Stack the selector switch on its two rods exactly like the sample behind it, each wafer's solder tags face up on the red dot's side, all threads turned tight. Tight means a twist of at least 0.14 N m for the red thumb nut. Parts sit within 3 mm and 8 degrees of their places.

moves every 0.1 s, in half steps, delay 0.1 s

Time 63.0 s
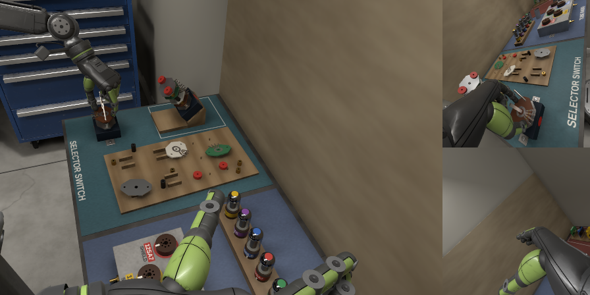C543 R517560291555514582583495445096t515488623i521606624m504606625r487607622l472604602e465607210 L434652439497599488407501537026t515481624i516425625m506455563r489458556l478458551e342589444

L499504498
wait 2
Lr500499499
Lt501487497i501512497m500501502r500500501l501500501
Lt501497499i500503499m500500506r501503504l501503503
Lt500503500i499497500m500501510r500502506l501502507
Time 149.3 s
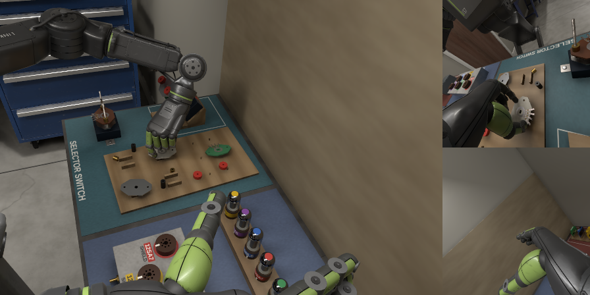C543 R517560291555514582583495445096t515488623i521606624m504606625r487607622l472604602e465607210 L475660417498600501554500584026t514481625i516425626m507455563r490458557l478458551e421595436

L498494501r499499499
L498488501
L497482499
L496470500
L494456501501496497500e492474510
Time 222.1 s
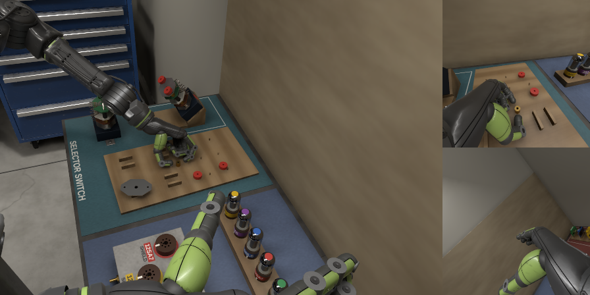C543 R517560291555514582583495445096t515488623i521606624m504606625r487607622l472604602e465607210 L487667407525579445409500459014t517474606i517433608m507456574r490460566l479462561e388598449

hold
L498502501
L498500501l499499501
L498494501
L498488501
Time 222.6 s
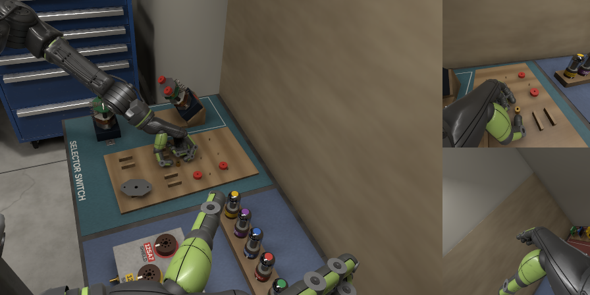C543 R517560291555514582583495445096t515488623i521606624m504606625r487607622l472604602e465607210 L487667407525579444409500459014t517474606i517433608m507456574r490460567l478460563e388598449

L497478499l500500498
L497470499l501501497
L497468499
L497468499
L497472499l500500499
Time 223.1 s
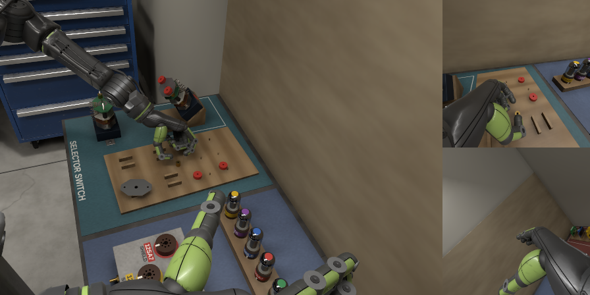C543 R517560291555514582583495445096t515488623i521606624m504606625r487607622l472604602e465607210 L487660408525579444409500459014t517474606i517433608m507456574r490460566l479461560e387594450

L499478498e503480501
L499486498e504486500
hold
hold
hold
L497482499
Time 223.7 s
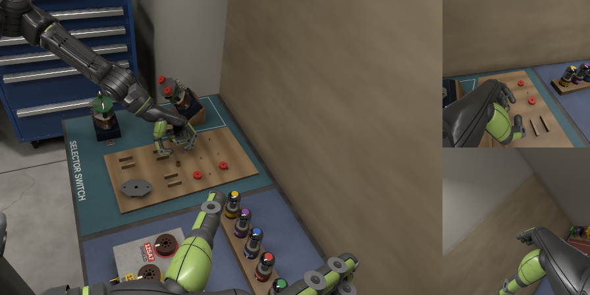C543 R517560291555514582583495445096t515488623i521606624m504606625r487607622l472604602e465607210 L487657408525579444409500459014t517474606i517433608m507456574r490460566l479461560e386591450

L497470499
hold
hold
L500500500
hold
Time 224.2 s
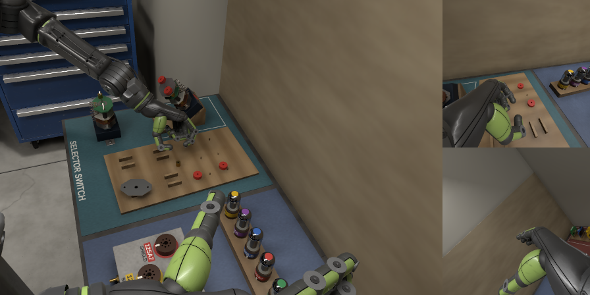C543 R517560291555514582583495445096t515488623i521606624m504606625r487607622l472604602e465607210 L487654408525579444409500459014t517474606i517433608m507456574r490460566l479461560e386590450

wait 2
L497498499
Lt501502504i500496505m499500504
Lt501512514i500484515m498495523
Lt500526517i502471516m498472543
Lt498532511i504471509m501449542
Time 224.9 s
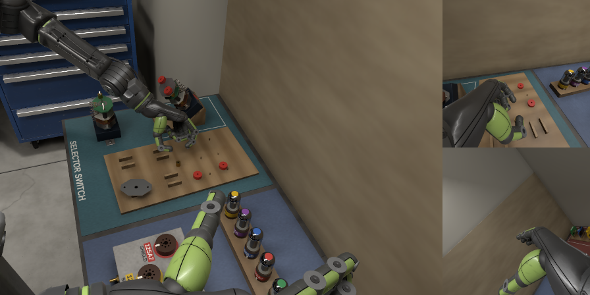C543 R517560291555514582583495445096t515488623i521606624m504606625r487607622l472604602e465607210 L487654408525579444409500459029t518481617i517419620m504456590r490460566l479461560e386590450

Lt499524503i503486502m504449526
Lt498512499i504493499m501464507
Lt499506499i503497499m500483500
hold
hold
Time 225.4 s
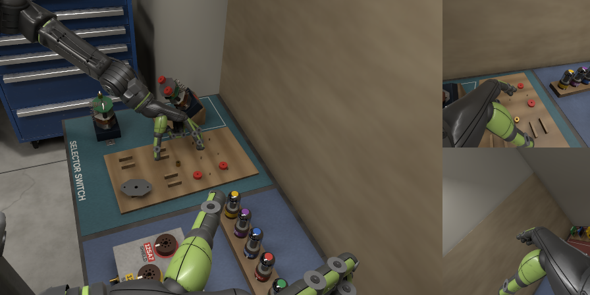C543 R517560291555514582583495445096t515488623i521606624m504606625r487607622l472604602e465607210 L487654408525579444409500459096t515512623i523395625m507395625r490460566l479461560e386590450

Lm500499500
Lt500494501i500507501m500507500
L497498499504500502500t500488501i500516501m500513500
L497496499509500504500t500487501m500513500
L498496497516500507500t500488500i500511500m500512500
L498498497520500509500t500489500i500512500m500512500
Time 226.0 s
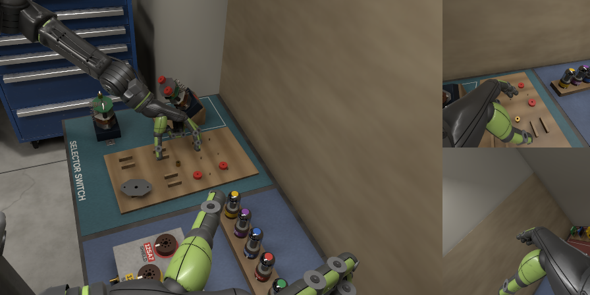C543 R517560291555514582583495445096t515488623i521606624m504606625r487607622l472604602e465607210 L487654408523582448409500459076t515500624i524410625m506407625r490460566l479461560e387589450

L500498496526500512500t500487500i500512500m500512500
L500498496533500515500t500487500i500512500m500512500
L499500494538500517500t500489500i500512500m500512500
L499502494538500517500t500490500i500512500m500512500e552476485
L499504494535500516500t500491500i500505500m500507500
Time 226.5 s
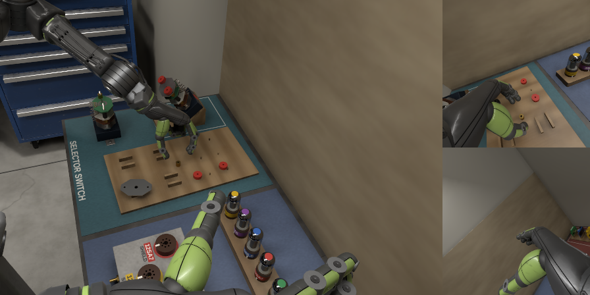C543 R517560291555514582583495445096t515488623i521606624m504606625r487607622l472604602e465607210 L487655408511596473409499459039t515482624i524429626m506427625r490460566l479461560e397585448

L499504494532500514500t500492500i500504500m500505500
L498504497525500511500t500499500i500503500m500502500r500500499
L499504498520500509500t500496499i500505499m500504499r500499498l500500498
L497506499513500506500t500499500i500501500m500501500r500499500l501500500
L497506499509500504500t500494499i500502499m500502499r500500499l500500499
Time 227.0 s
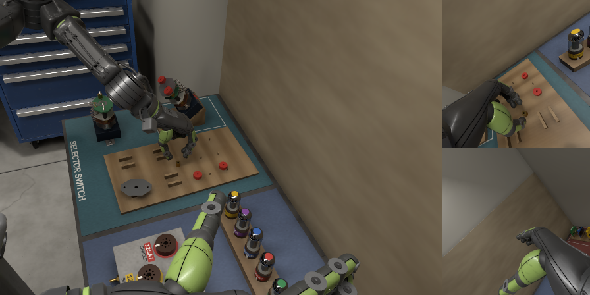C543 R517560291555514582583495445096t515488623i521606624m504606625r487607622l472604602e465607210 L487657408501600497409499458022t515473624i524437625m506435625r490460565l478461559e406582444

Lt500499500i500499500m500500501r500500501l500500501
Li500498500
hold
hold
L499510498500502500500
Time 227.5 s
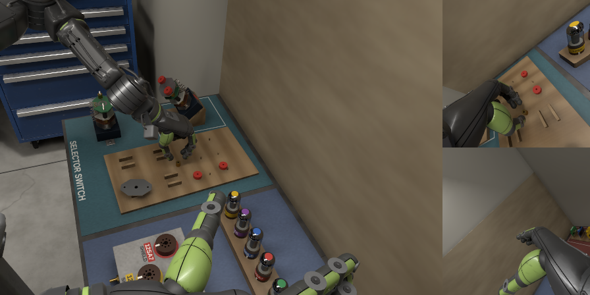C543 R517560291555514582583495445096t515488623i521606624m504606625r487607622l472604602e465607210 L486657408499600500409500458021t515471624i524435625m506435626r490460566l478461560e407582444

L498522497
L498524497
L497518499
L498512501
L498508501
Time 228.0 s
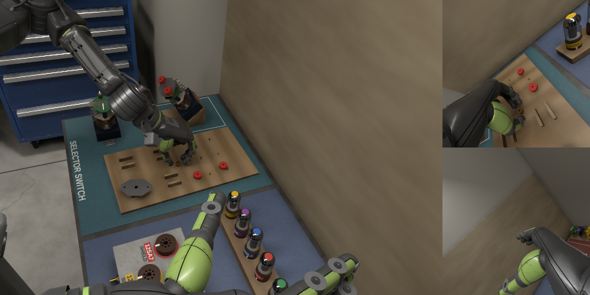C543 R517560291555514582583495445096t515488623i521606624m504606625r487607622l472604602e465607210 L486662408499600500409499459022t515471624i524435625m506435626r490460566l478461560e408585443

hold
L498500501
hold
hold
Lt500496500i500504500m500506499
hold
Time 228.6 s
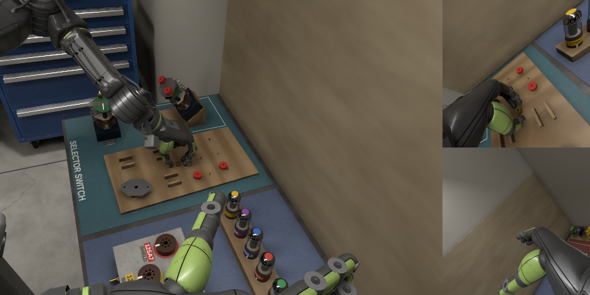C543 R517560291555514582583495445096t515488623i521606624m504606625r487607622l472604602e465607210 L487663408499600500409499459020t515471624i524436625m506436625r490460566l478461560e409586443

Li500504500m500505500
Lt500497500i500504500m500504500
Lt500497500i500504500m500504500
Li500504500m500505500
Lt499497500i500504500m500505500
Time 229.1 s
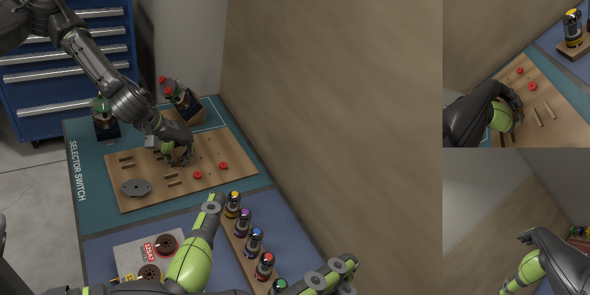C543 R517560291555514582583495445096t515488623i521606624m504606625r487607622l472604602e465607210 L487663408499600500409499459008t516466624i524442625m506444625r490460566l478461560e409586443

Lt499501500i500505500m500501500
Li500505500m500499500
Lt500497499i500501499m500502499
Lt501490498i499501499m500505498r500500498l501500498
Lt502491498i499500499m500504498r500500497
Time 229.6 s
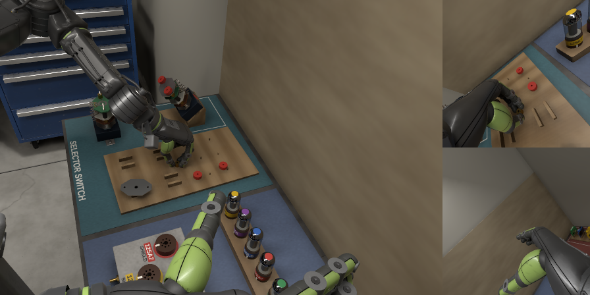C543 R517560291555514582583495445096t515488623i521606624m504606625r487607622l472604602e465607210 L487663408499600500409499459005t515465624i524445625m506446625r490460566l479461559e409586443

L497496499i499502499r500500497l501500497
L497482499t501493498i499504499m499503499r500500497e498484501
L496462500t500493498i499505498r500500497l500500498e492476502
L485438507501504497500r500500497l500500498e470470511
L471420513504510491500r500500497l500499498e442470521
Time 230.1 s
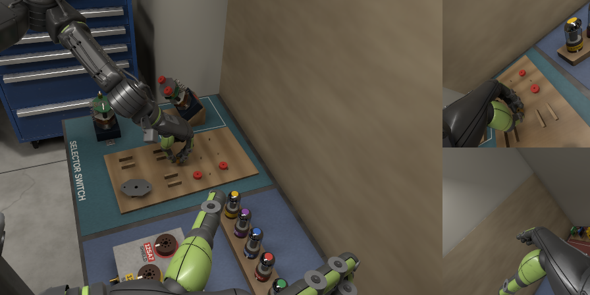C543 R517561291555514582583496445096t515488623i521606624m504606625r487607622l472604602e465607210 L485657408500600500408500460003t516464624i524445625m506447625r490460561l479461555e406582444

L447410525511520475500i499504499r500499497l501499498e398478531
L424422532519528463500
L405434541526534466500t500492497i499505498m500504498r500499498l500499498
L399444545526538477500t500491497i499506498
L403460545523536495500t500490497r500499498l500499498
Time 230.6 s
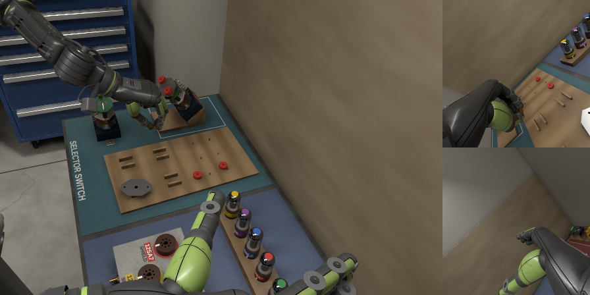C543 R517560291555514582583495445096t515488623i521606624m504606625r487607622l472604602e465607210 L466636417527595514405528488003t515464624i524445625m506447625r490459557l479459552e367584450

L409472543517534509500m500504498l500499499
L420480541504532519500r499499499
L429486538494530525500t501491497r499499499
L437490535487528529500
L437498535482528527500
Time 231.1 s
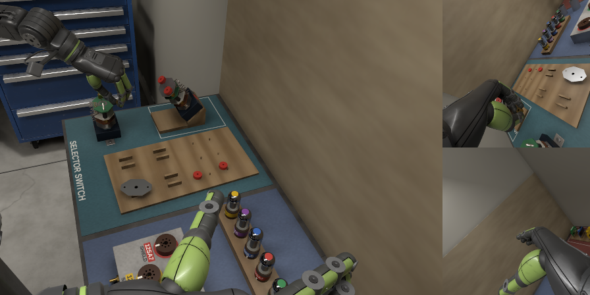C543 R517560291555514582583495445096t515488623i521606624m504606625r487607622l472604602e465607210 L445632427515598509402514516003t515463624i524445625m506447625r490458556l478458551e341594443

L437504535478528522500
L455512527483522515500
L480518514492512507500
L494516506t500494498i499505498m500503499r500499500
hold
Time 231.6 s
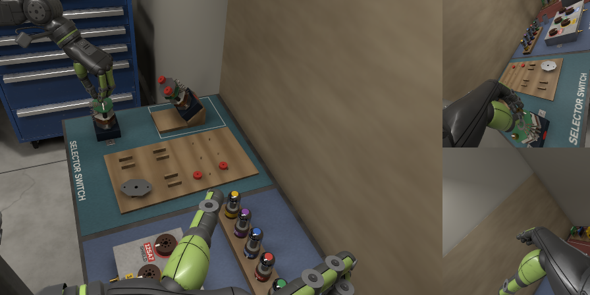C543 R517560291555514582583495445096t515488623i521606624m504606625r487607622l472604602e465607210 L435635433504600496405505530003t515464624i524445625m506447625r490457556l478458551e337596440

Li499504498
hold
hold
L503498498502502499500
L505500497
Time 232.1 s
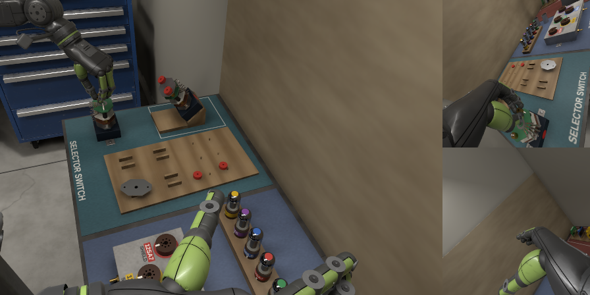C543 R517560291555514582583495445096t515488623i521606624m504606625r487607622l472604602e465607210 L436635433505600497405505531003t515464624i524445625m506447625r490457556l478458551e337596441

L505502497502500499500
L504504500502500499500
L503504501
L504504502
L503504501
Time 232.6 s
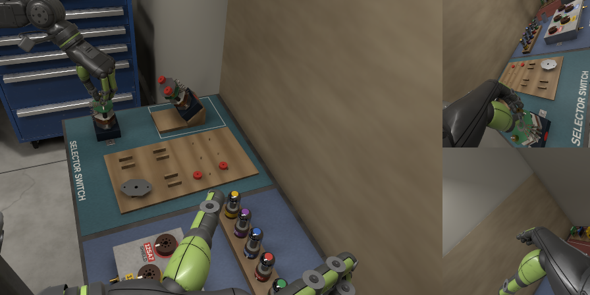C543 R517560291555514582583495445096t515488623i521606624m504606625r487607622l472604602e465607210 L437636433505600498405506531003t515464624i524445625m506447625r490457556l478458551e338596441

L500504500
L499504498
L499504498
L499502498
hold
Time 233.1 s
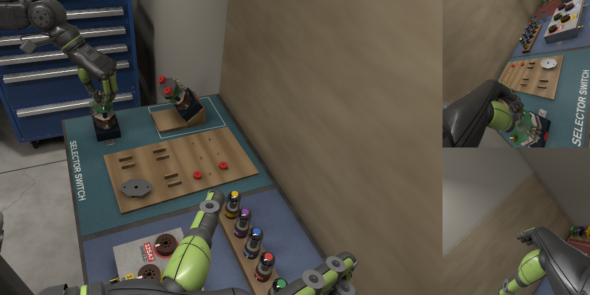C543 R517560291555514582583495445096t515488623i521606624m504606625r487607622l472604602e465607210 L437638433505600498405506531003t515464624i524445625m506447625r490457556l478458551e338596441

hold
L499510498
L497520499
L497518499
L500510500
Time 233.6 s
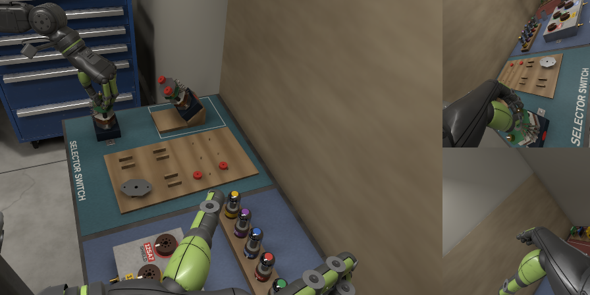C543 R517560291555514582583495445096t515488623i521606624m504606625r487607622l472604602e465607210 L437641433505600498405506531003t515464624i524445625m506447625r490457556l478458551e337596441

L500504500
L499502498
hold
hold
Lt501493498m500504498
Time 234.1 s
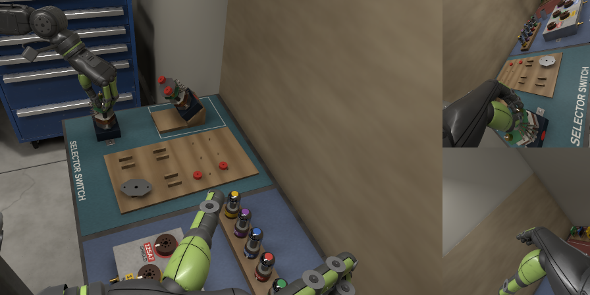C543 R517560291555514582583495445096t515488623i521606624m504606625r487607622l472604602e465607210 L437642433505600498405506531003t515464624i524445625m506447625r490457556l478458551e337596441

hold
hold
Lt501494499i499503499m500503499
Lt500498500i500501500m500501500
Lt500501500i500499500m500499500
Lt500503500i500497500m500497500
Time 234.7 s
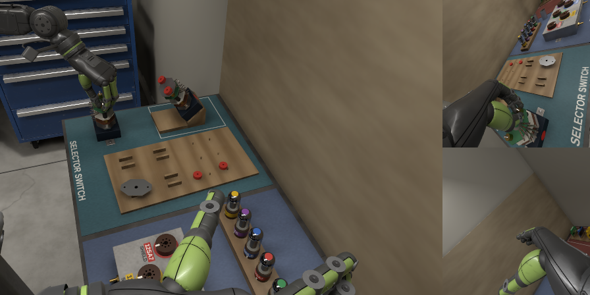C543 R517560291555514582583495445096t515488623i521606624m504606625r487607622l472604602e465607210 L437642433505600498405506531004t515465624i524444625m507447626r490457556l478458551e337596441

Lt500505500i500495500m500495500
Lt500507500i500494500m500489500r500502503l501502503
Lt500507500m499489499l500501503
Lt500506500m499491499r500502507l501502505
L500494500t500502500m500499500r500500504l500501503
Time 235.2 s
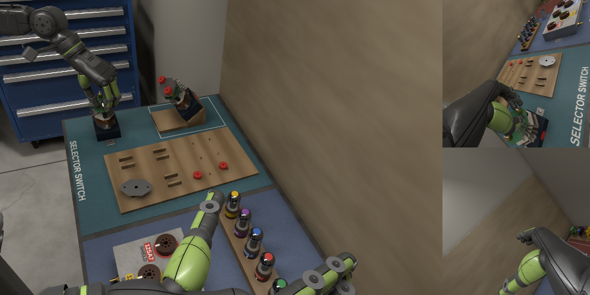C543 R517560291555514582583495445096t515488623i521606624m504606625r487607622l472604602e465607210 L437642433505600498405506531021t515472624i524437625m506435625r490459559l478459554e337596441

L500478500t500499500m500502500r500500503l500500503e502510499
L500460500m500503500r500500502l500500502e503508501
L500448500t500497500m500502500r500500502
L499452498r500500502l500500501
L500480500r500500502l500500501
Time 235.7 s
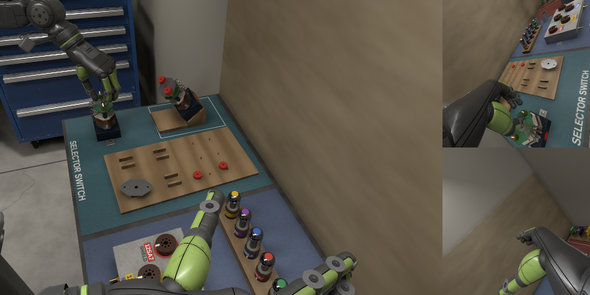C543 R517560291555514582583495445096t515488623i521606624m504606625r487607622l472604602e465607210 L437634433505600498405506531019t515471624i524437625m506436625r490459564l478460558e338596441

L500512500
L499516498r500501501
L499506498l501501501
hold
L500498500500498500500
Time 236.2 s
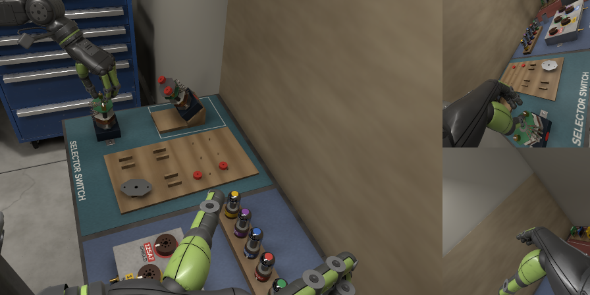C543 R517560291555514582583495445096t515488623i521606624m504606625r487607622l472604602e465607210 L437634433505600498405506531019t515470624i524437625m506437625r490460566l479461560e338596441

L500498500
hold
hold
Lt499504501i499493502m500503498
Lt499517503i497480503m499515486
Lt500531501i497468501m499520469
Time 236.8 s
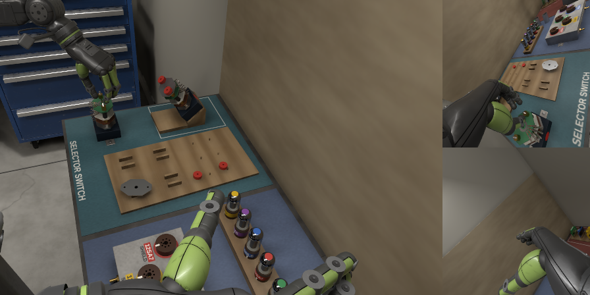C543 R517560291555514582583495445096t515488623i521606624m504606625r487607622l472604602e465607210 L437634433505600498405506530026t515476626i523428627m506443620r490460566l479461560e338596441

Lt500535498i494467497m500513461
Lt500525496i494478495m501502468
Lt500513497i495490497m501500483
Lm501501492
hold
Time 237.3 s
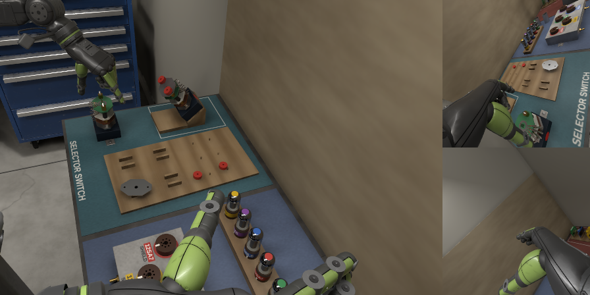C543 R517560291555514582583495445096t515488623i521606624m504606625r487607622l472604602e465607210 L437634433505600498405506530072t515512623i515394624m506456576r490460566l479461560e338596441

hold
L506490487503510498500t500490502i499505502
L515484470509520495500t501489502i500511502
L526490447521534488500t500487500i500511501
L535502427531546479500t500490496i500509500
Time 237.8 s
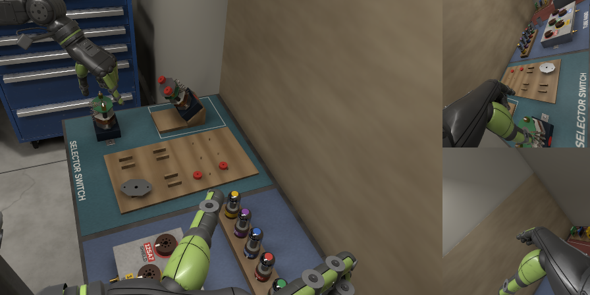C543 R517560291555514582583495445096t515488623i521606624m504606625r487607622l472604602e465607210 L440633427510599504410507544054t515500625i515406627m507457574r490460566l479461560e341594443

L544514410531558479500t500491492i500505498
L551522402526566484500i500508489
L556534399514570496500t500498495i500505492
L557542400505570509500t500497494i500503492e650442524
L557550409497566525500t500497498i500500501e676446508
